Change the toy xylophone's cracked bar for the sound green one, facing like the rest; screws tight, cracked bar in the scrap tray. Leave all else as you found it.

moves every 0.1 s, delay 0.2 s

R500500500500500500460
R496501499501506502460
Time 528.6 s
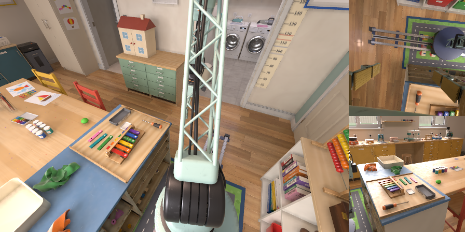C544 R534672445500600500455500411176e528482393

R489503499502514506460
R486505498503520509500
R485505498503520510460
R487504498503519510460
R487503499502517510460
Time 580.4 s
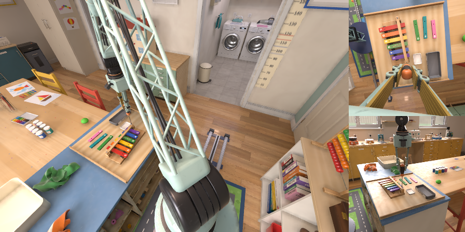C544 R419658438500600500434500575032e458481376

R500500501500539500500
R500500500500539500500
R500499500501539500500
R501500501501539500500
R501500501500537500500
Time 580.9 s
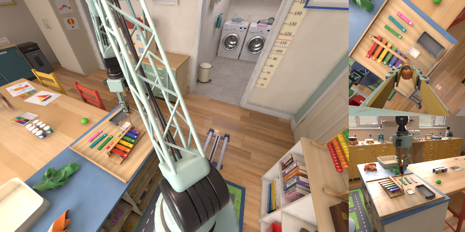C544 R419658438500600500503500600032e458481376

R500500501500531500500
R500499500500525500500
R500499500500517500500
R501500500500509500500
R500500500500504500500
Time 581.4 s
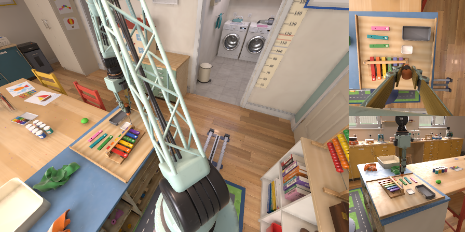C544 R419658439500600500560500580032e458481376

hold
hold
R500501499
R500502499
R500505499
R500506500500498500500
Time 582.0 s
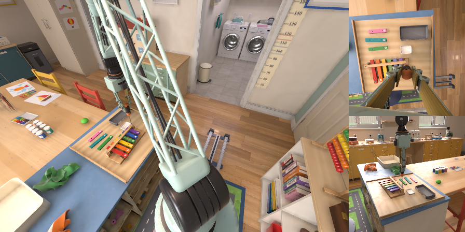C544 R419658438500600500563500578032e458481376

R500504500500484500500
R500502499500468500500
R500502499500461500500
R499502499500460500500
R499502500499460500500
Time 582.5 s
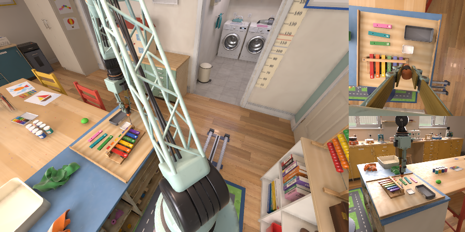C544 R419660438500600501535499594032e458481376

R499502499499461500500
R500502499500461500500
R500502498500460500500
R500502499499460500500
R500502499499460500500
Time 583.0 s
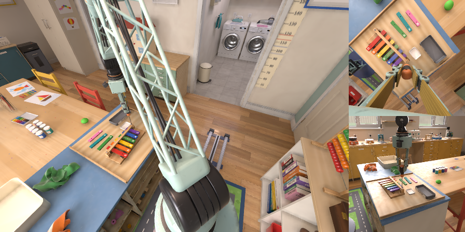C544 R419660438500600500469500595032e457482376

R501502499500460500500
R501502498500461500500
R500502499499461500500
R500502500499460500500
R501502500500460500500
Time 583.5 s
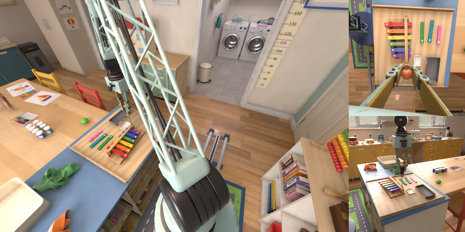C544 R419660437500600501409500542032e458481376

R501502499500460500500
R501502499500460500500
R500502500500460500500
R501502500500460500500
R501502500500461500500
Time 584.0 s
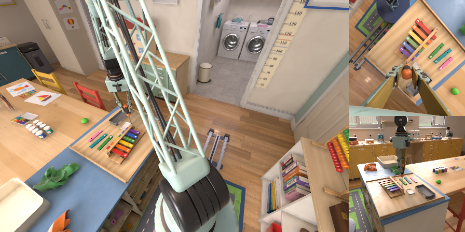C544 R420659437500600500405500468032e458481376

R501502500500461500500
R500502501500461500500
R500502501499460500500
R501502501500460500500
R501502500500460500500
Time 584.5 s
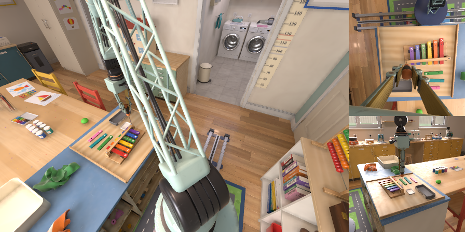C544 R420659437500600500446500416032e458481376

R501502500500461500500
R500502501500461500500
R500502501499460500500
R500502501500460500500
R500502500500461500500
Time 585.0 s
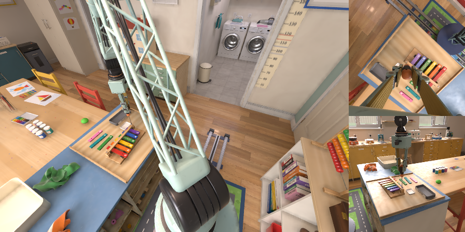C544 R420659438500600500525500403032e458481377

R500502500500462500500
R500502501499468500500
R500502501499475500500
R500502500500483500500
R500502500500490500500
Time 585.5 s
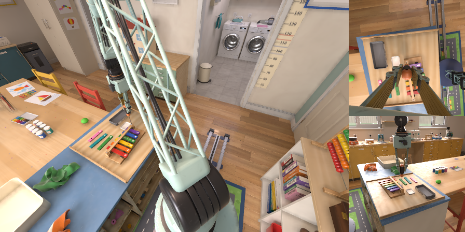C544 R420659438500600500580500440032e458481377

hold
R500502500500499500500
hold
hold
R500500500
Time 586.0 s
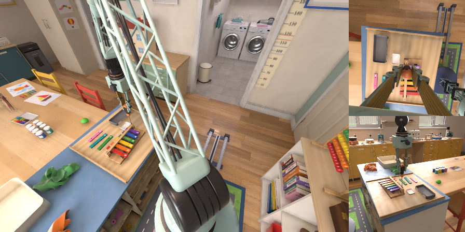C544 R420659438500600500587500451032e458481377

R500498500
R500496500
R500495500500503500500
R500497500500517500500
R500499500500531500500
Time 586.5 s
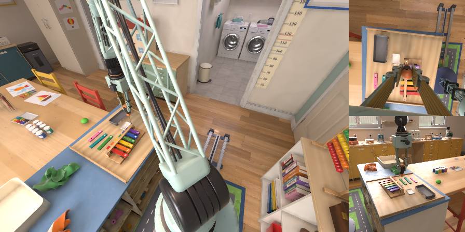C544 R420659438500600500587500451032e459481376

R500500500500537500500
R501500499500539500500
R501500499500539500500
R500499499500538500500
R499499499499538500500
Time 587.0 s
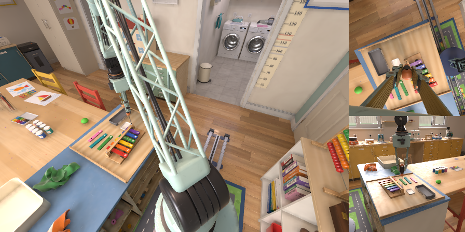C544 R421658438500600500542500409032e459480376

R499500499499539500500
R500500500500539500500
R500500500500539500500
R500500499500539500500
R499500500500538500500
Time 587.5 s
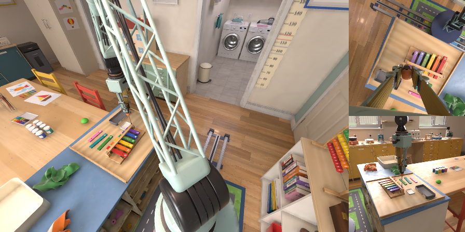C544 R420658438500600500469500405032e459480376

R499500500500538500500
R499499500500539500500
R499500500500539500500
R499500500500539500500
R499500500500539500500
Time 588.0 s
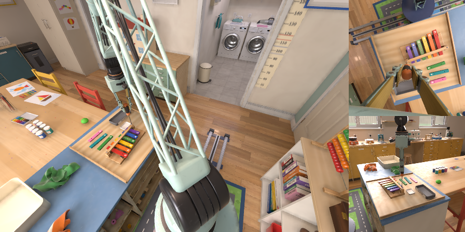C544 R420658437500600500413500451032e458480375

R500500500500539500500
R500499500500539500500
R499500500500539500500
R499500500500539500500
R500500501500539500500
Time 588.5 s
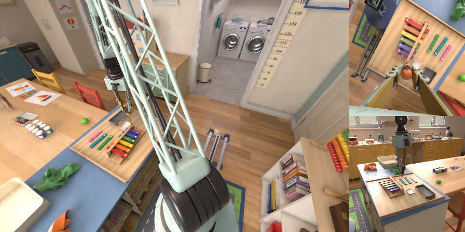C544 R420658438500600500403500524032e458481375

R500500501500539501500
R500500501500539501500
R500500500500539500500
R500499500500539500500
R500499501500539500500
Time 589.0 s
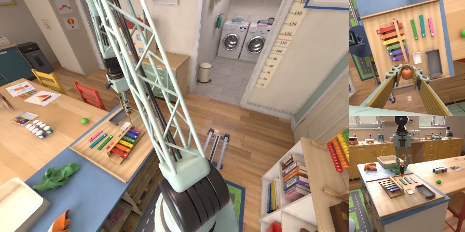C544 R420658438499600500446500584032e458481376

R500500501500539500500
R500500501500539500500
R500500500500539500500
R501499500500537500500
R501500501500531500500
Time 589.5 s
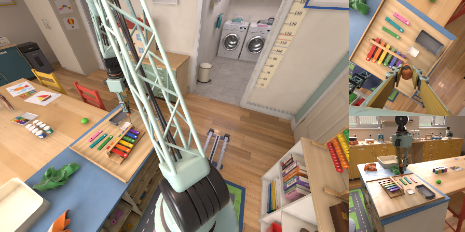C544 R420658438500600500518500598032e458481376

R500500501500525500500
R500500500500516500500
R500500499500509500500
R500500500500504500500
hold
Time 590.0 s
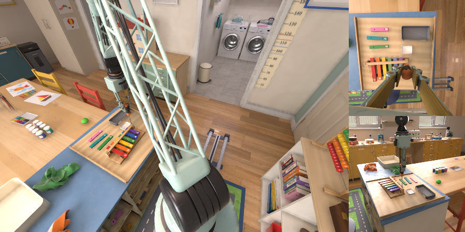C544 R420658438500600500561500579032e458481376

hold
R501500500
R501502500500501500500
R500504500
R500506500500497500500
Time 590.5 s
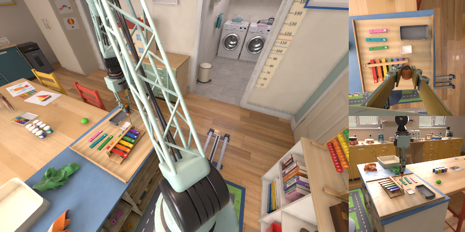C544 R420658439500600500563500578032e458481376

R500504500500482500500
R500502499500467500500
R499502499500461499500
R499502499500459499500
R500502499500459500500
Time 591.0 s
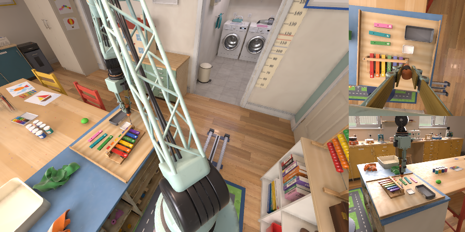C544 R420659438500600500534500594032e458482377

R500502499500459500500
R500502499500459500500
R500502499500459500500
R500502499499459500500
R500502499499459500500
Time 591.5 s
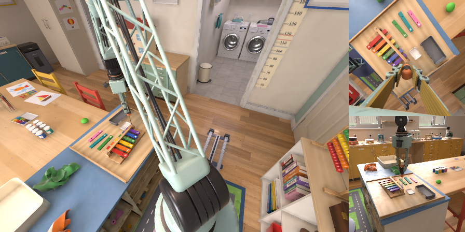C544 R420659438500600501458499591032e458481376

R500502499500459499500
R501502498500459500500
R501502498500459500500
R501502499499458499500
R500502500499459499500
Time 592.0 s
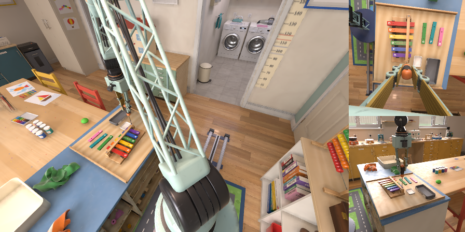C544 R420659438499600501410499543032e458481376

R501502500499459499500
R501502499500459499500
R501502499500459499500
R502502500500459499500
R502502501499459499500
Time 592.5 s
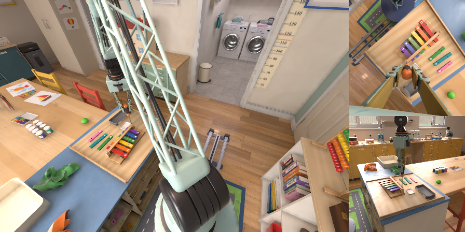C544 R420659437500600500409500459032e458481376

R501502500499459499500
R501502500500459499500
R501502500500459499500
R501502500500459499500
R501502501500459500500
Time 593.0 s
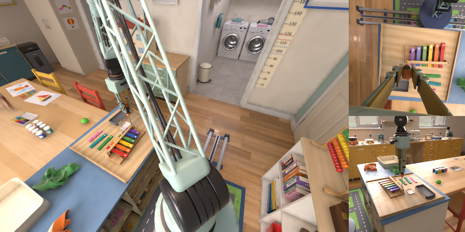C544 R421659438500600500464500407032e458481376

R501502501500459500500
R501502501500459500500
R500502501500459499500
R500502501500459499500
R500502501500459499500
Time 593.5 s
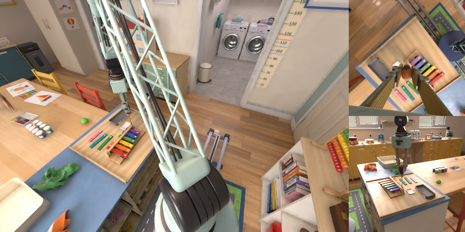C544 R421659438499600500533500405032e459481377

R500502500500459500500
R500502500500458500500
R499502501500458499500
R499502501500462499500
R500502500500469500500
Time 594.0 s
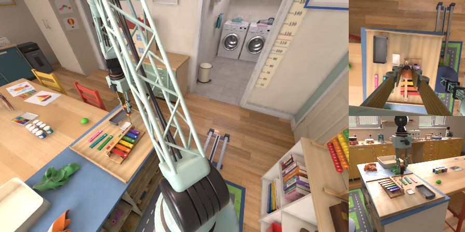C544 R421659439500600500590500456032e459481377

R500502500500477500500
R500502500500485500500
R500502500500491500500
hold
hold
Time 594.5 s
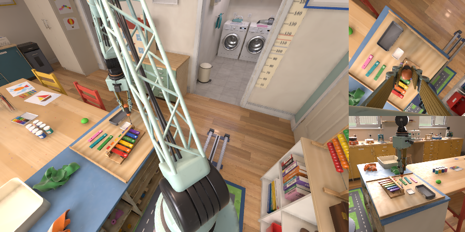C544 R420659439500600500600500508032e458482377

R499502500500500499500
hold
hold
R501500500
R500497500
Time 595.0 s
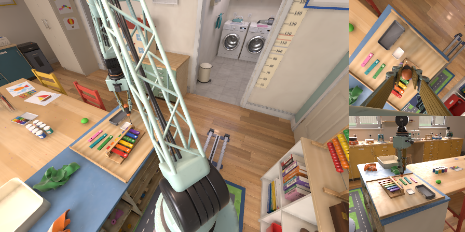C544 R420659439500600500599500510032e458482377

R499491498500503500500
R498487495500508500500
R496491488500519500500
R493497483500529500500
R492499480500534500500
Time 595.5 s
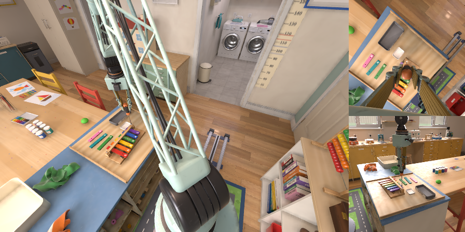C544 R420656437500600500600500500032e459479373

R492500479499534499500
R492500480499534500500
R491500479499534500500
R492499479499534500500
R492499480499534500500
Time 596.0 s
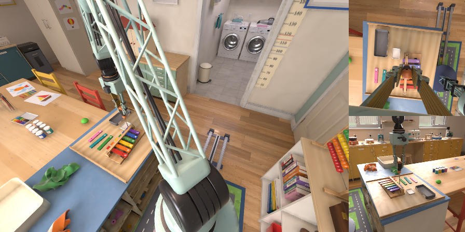C544 R415656426500600501580500440032e455476367

R492500479499534500500
R491500478499535501500
R491500479499535501500
R491500479499534500500
R491499479499534500500
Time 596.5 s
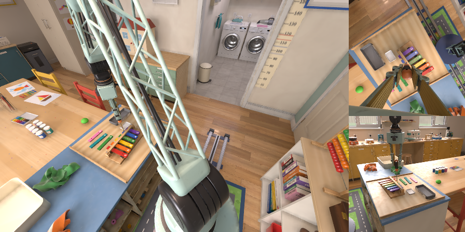C544 R411655415500600501526500403032e452474361

R491499479499534500500
R491500479499534500500
R490500479499534500500
R490500479499535500500
R491500479500535501500
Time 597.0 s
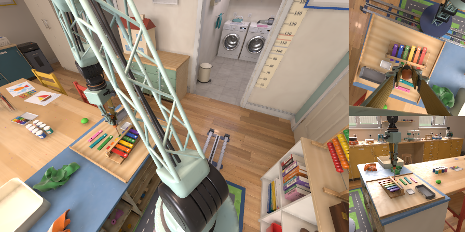C544 R406655404501600500468500405032e449472356

R490500480500534501500
R490499480499534501500
R490500480499534500500
R491500480499535500500
R490500480499535501500
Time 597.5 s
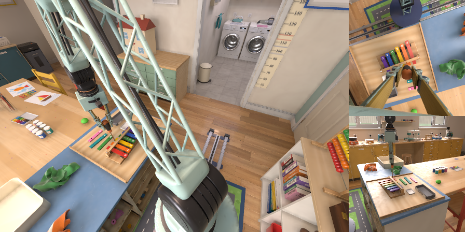C544 R400655392500600501413501451032e445470348

R490499480499534501500
R489499480499534501500
R490500480499534500500
R491502482499534500500
R492503484499533500500
